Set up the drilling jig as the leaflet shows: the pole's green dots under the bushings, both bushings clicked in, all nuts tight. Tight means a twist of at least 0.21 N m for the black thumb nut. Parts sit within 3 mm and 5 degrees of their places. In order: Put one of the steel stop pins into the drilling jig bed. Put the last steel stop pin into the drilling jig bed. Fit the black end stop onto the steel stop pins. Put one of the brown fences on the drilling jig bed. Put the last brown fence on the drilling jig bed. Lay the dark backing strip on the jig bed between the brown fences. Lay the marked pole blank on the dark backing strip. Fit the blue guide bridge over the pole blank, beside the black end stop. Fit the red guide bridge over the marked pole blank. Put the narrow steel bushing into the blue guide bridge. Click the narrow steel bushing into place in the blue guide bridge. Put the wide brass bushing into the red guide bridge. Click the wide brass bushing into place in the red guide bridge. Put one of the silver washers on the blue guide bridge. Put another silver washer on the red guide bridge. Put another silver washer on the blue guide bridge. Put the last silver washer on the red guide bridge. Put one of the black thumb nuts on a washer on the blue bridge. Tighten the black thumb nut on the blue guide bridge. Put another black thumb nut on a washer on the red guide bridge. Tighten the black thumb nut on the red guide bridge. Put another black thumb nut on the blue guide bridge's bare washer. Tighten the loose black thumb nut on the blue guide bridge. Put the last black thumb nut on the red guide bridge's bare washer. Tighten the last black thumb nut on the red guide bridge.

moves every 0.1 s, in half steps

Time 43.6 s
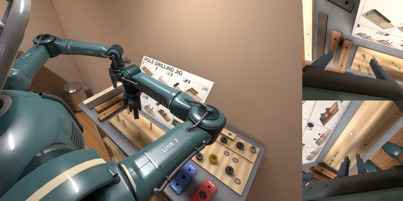C542 R482625363499600500510500401021e530573305 L461622407500600500575500434110e386559412

B500500470
B500500486
hold
hold
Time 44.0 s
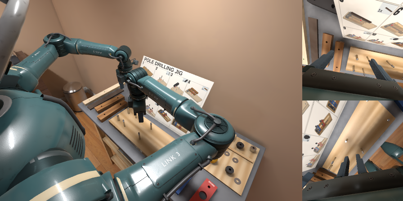C542 R486625359499600500504500400021e531573299 L468622404500600500571500430110e393559413

hold
hold
R515504482500492500538
R530508460500484500500
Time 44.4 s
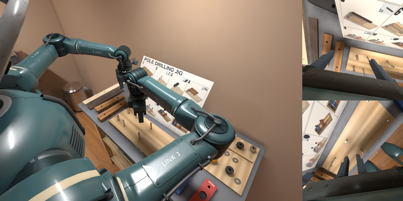C542 R488625358499600500507500400027e532573297 L468622404500600500571500430110e393559413

R547518440500478500500
R557528428500474500500
R562532422500470500500
R562532422500470500500
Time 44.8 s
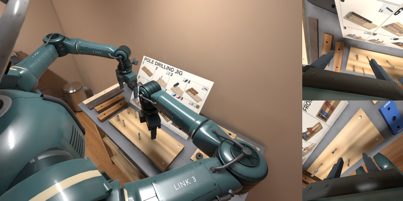C542 R500631342499600501526501404059e541575279 L468622404500600500571500430110e393559413

R560532422498470500500
R560532422498470500500
R560530424500470500500
R562530424500470500500
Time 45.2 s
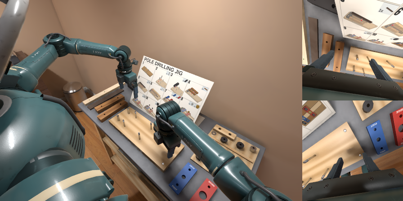C542 R511637327499600500545500411059e544577256 L468622404500600500571500430110e393559413

R562532424498470498500
R560530426500472498500
R548524438500476500500
R535518457498482500500
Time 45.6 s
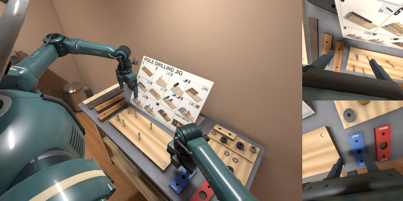C542 R526644309500600500565501424059e541577236 L468622404500600500571500430110e393559413

R519510479
hold
R500500500500500500500
R500500500
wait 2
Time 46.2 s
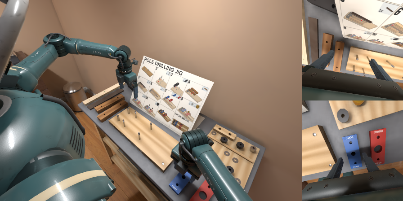C542 R528645306500600500568500427059e541577233 L468622404500600500571500430110e393559413

L500496500
L500492500500494500460
L500494500500458500460
L500498500500422500460
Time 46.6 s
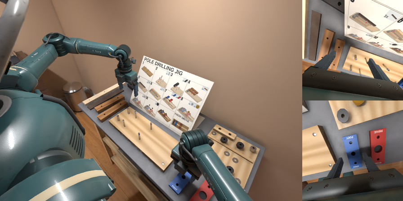C542 R528645306500600500568500427059e541577233 L468621404500600500585500447094e393559413

L500500500500406500460
L500500500502404500461
L500500500502404500500e502490498
L500500500500404500500
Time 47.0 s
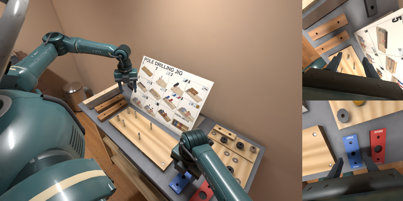C542 R528645306500600500568500427059e541577233 L468621404500600500598500518058e393558413

L500500500500402500500
L500500500500402500500
L500500500502404500500e502490498
L500500500502404500500
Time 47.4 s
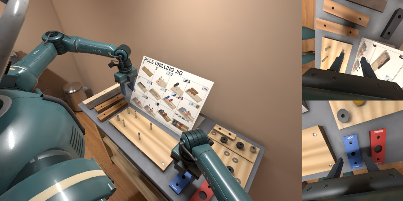C542 R528645306500600500568500427059e541577234 L468621404500600500567500574050e393556413

L500500500500404500500
L500502500500402500500
L500500500502402500500e500490498
L500500500502404500500
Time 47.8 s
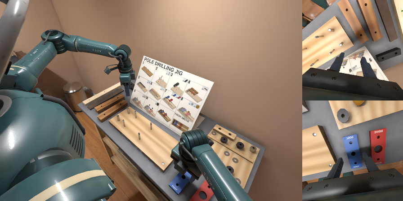C542 R528645306500600500568500427059e541577234 L468621404500600500490500599050e393555413

L500500498500404500500
L500500500500404500500
L500500502502404500500
L497500504502408500500e498488498
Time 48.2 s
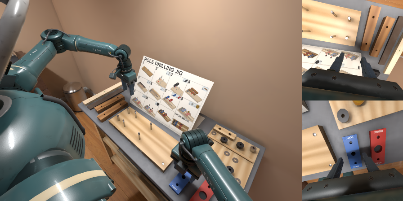C542 R528645306500600500568500427059e541577233 L468621404500600500426500567050e393554412

L487500516500436500500
L475498535500464500500
L460500553500470500500
L452500564500468500500
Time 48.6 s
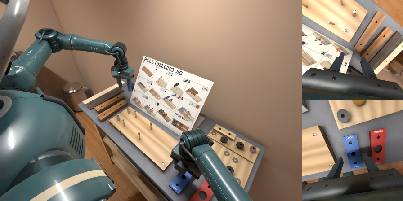C542 R528645306500600500568500427059e541577233 L461621413500600500408500539050e387554413

L447500569500466500500
L447502569500466500500
L449502569500466500500
L451502568502466502500e468502497
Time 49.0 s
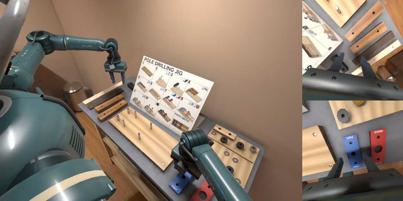C542 R528645306500600500568500427059e541577233 L450621429500600500401500514050e377556413

L460506565502466502500e478498497
L475510559500466500500
L490518553500466500500
L505524549502466500500
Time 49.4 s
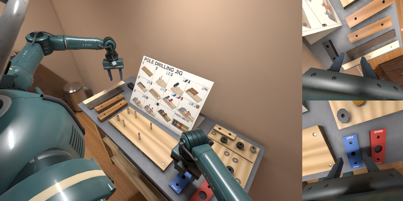C542 R528645306500600500568500427059e541577233 L445624442500600500401500487050e375557413

L522532544502466500500
L537538538502466500500
L550544532500466500500
L558548529500466500500
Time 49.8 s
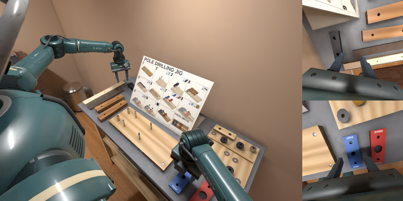C542 R528645306500600500568500427059e541577234 L452632449500600500407500464050e387561414

L563550528502466500500
L563548526502466500500
L554538520502472500500
L538528516502482500500
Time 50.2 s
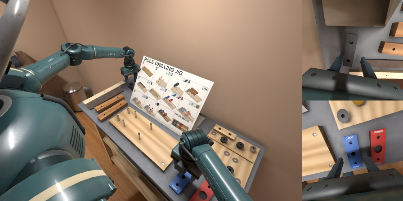C542 R528645306500600500568500427059e541577234 L466643455500600500419499441050e406569411

L519514507502490498500
L506504501
hold
hold
hold
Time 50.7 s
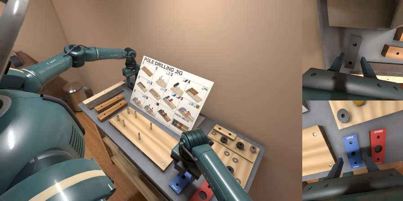C542 R528645306500600500568500427059e541577234 L468644455500600500421500439050e410571410

L502518500500498500500
L506536501
L506544501
L502538500
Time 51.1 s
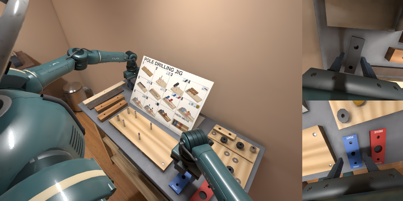C542 R528645306500600500568500427059e541577233 L469649456500600500421500438050e413575409

L498522500500498500500
L500506500
hold
hold
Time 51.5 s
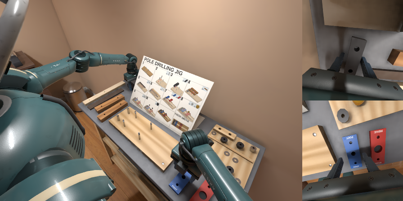C542 R528645306500600500568500427059e541577233 L469653456500600500422500438050e413577408

L500500500500500500460
L500500500500500500460
L500500500500500500460
L500500500500500500463
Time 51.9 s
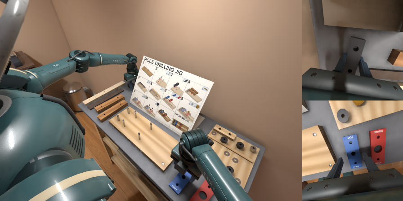C542 R528645306500600500568500427059e541577233 L469653456500600500422500438035e413577408

hold
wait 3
L492478497500504502500
L483456491500508502500
L459448478500514500500
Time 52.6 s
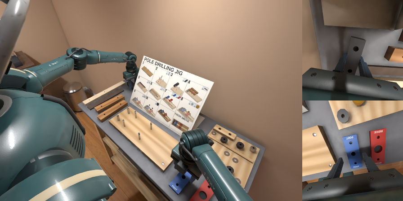C542 R528645306500600500568500427059e541577234 L467648455499600500420500440035e409573410

L435450464498522500500
L425450458498528500500
L429454459498528500500e404458506
L443462465498522500500
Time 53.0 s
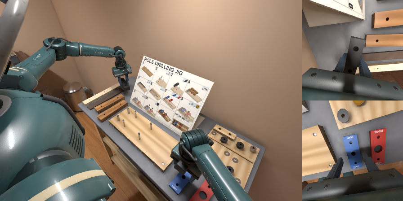C542 R528645306500600500568500427059e541577234 L454639448500600501411500454035e386562414

L457472475498522500500
L477486489498552502500
L494496497498584502500
L500500500498598500500
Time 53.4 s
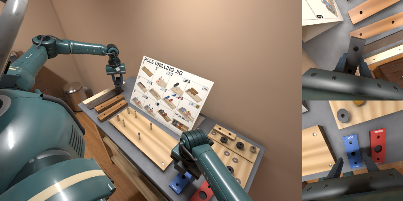C542 R528645306500600500568500427059e541577234 L446634443500600500400500495035e379561414

L500500500500602498500
L500498500500602498500
L500500500500602500500e502498500
L500500500498602500500
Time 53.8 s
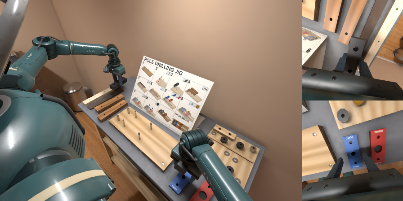C542 R528645306500600500568500427059e541577234 L446634443500600500426500567035e378562414

L502498500498600500500
L500500500500600500500
L500500500500602500500
L498500500498602500500
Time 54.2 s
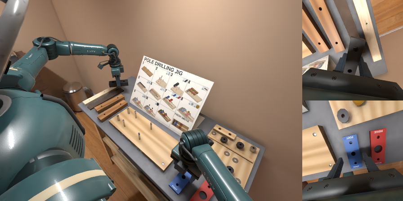C542 R528645306500600500568500427059e541577234 L446634443500600500494499600035e378563414

L500500500498602500500e502500500
L500500500498602500500
L500498500498602500500
L500498502498602500500
